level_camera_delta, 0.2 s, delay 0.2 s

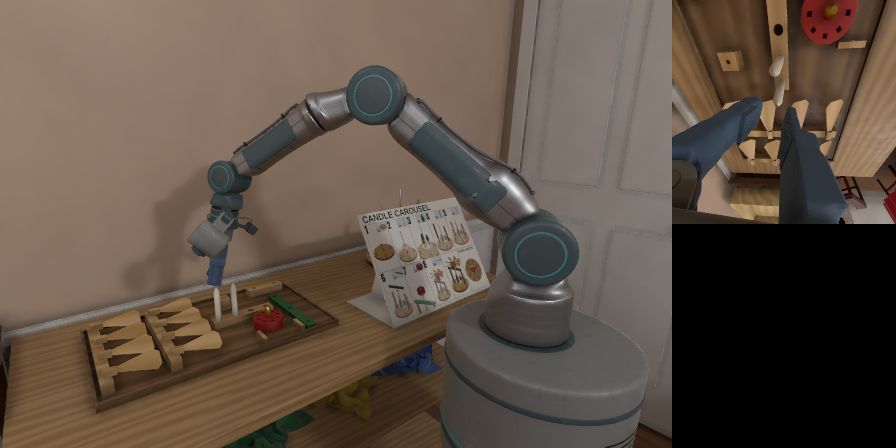R -292 366 886, -20 98 -6, 28 0 -96, 28. Base. Camera 507, 0 25 97, 100 0 0

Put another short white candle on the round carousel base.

R500536502499500501500
